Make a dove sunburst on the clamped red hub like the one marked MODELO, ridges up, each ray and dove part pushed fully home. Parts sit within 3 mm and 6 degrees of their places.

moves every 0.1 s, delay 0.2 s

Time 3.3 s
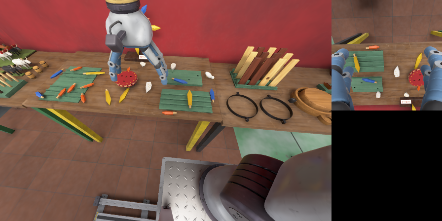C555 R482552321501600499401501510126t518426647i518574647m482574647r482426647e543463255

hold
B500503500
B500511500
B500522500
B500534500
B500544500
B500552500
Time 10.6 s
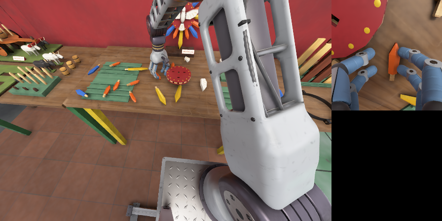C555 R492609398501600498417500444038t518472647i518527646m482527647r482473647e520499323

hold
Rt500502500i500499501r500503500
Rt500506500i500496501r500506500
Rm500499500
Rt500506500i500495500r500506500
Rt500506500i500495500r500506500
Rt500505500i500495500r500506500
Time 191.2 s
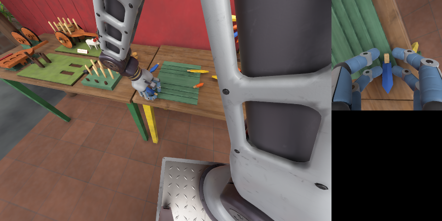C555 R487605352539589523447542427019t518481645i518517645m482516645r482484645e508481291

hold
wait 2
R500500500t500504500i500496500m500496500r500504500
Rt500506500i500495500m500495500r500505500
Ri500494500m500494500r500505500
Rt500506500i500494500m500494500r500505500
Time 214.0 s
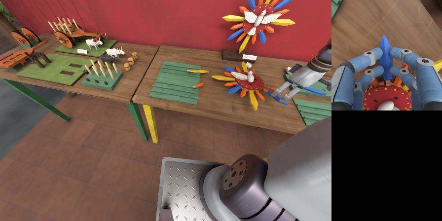C555 R634597338499600500414499448011t519486646i518513646m482513646r482486646e583475284

R500504501t500522488i500467480m500469481r500532481
hold
hold
hold
R498499502499501500500
R496498505498503500500
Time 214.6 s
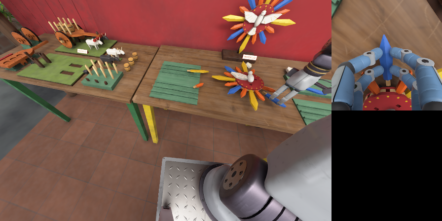C555 R634600338500600500414500448011t519486646i518513646m482513646r482486646e584476286

R496498506498503501500
R496498505498503501500
R497499505
R497500505
R498500504
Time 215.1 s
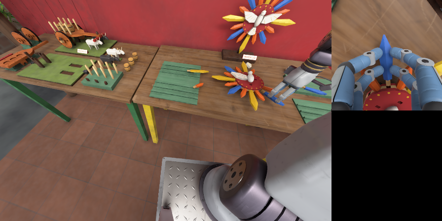C555 R632599341499600497412498452011t519486646i518513646m482513646r482486646e584477288

R497500504
R497500504
R497500505
R496500507t500525486i500463477m500465478r500536478
R496500507t500528483i500459472m500461473r500539473
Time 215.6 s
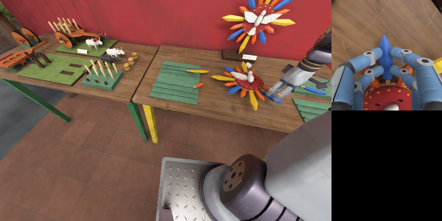C555 R631599342499600496412497452011t519486646i518513646m482513646r482486646e584477289

R496500507t500531481i500456468m500458469r500543469
R496500507
R496500507
R496500507
R496500507
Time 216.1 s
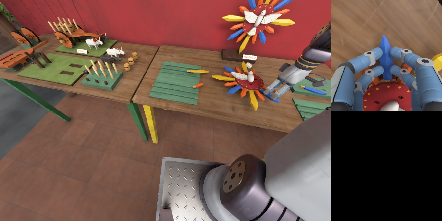C555 R629599345499600496412497453011t519486646i518513646m482513646r482486646e583478290

R497500506
R497500506
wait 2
R499500503t500528484i500460473m500462474r500539474
R500499500t500513493i500479488m500480489r500520489
R500499500t500494500i500504499m500505499r500496499
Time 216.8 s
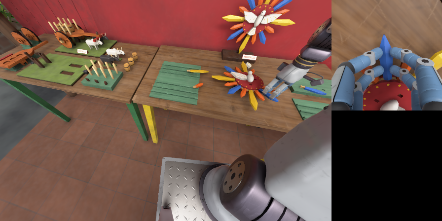C555 R629599346499600496412497452011t519486646i518513646m482513646r482486646e583478291

Rt500486501i500514501m500515501r500486501
R500499501t500485501i500517501m500518501r500484501
Ri500513501m500514502r500487501
R500496500t500497500i500505500m500505500r500495500
R500491502500501500500t500501500r500499500
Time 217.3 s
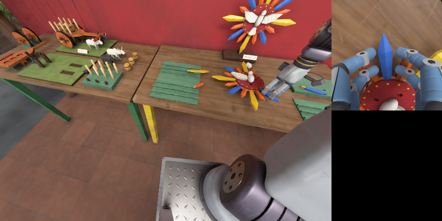C555 R629599346499600496412498452040t519471646i518527647m482527646r482473646e583477290

R503485511500504500500
R505482522500510500500
R507486531501524501500
R508492535502536502500
R508497536502542502500
